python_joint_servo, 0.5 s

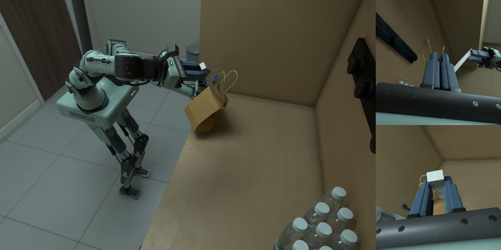R joints 21 32 3 26 47 77 134, 568 -324 398, 71 63 -31, 55 -77 -32, 23. L joints -49 92 -76 73 34 -94 -104, 579 -84 226, 47 -45 76, -85 -46 25, 6. Torso joints 323. Camera 725 -972 801, -21 70 -68, 96 29 0
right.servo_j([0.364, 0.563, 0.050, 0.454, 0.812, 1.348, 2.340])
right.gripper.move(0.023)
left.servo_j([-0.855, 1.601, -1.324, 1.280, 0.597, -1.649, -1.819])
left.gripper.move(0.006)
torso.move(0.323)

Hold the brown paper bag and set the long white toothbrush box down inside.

right.servo_j([0.364, 0.562, 0.050, 0.456, 0.812, 1.347, 2.339])
right.gripper.move(0.017)
left.servo_j([-0.926, 1.552, -1.214, 1.360, 0.642, -1.542, -1.770])
left.gripper.move(0.000)
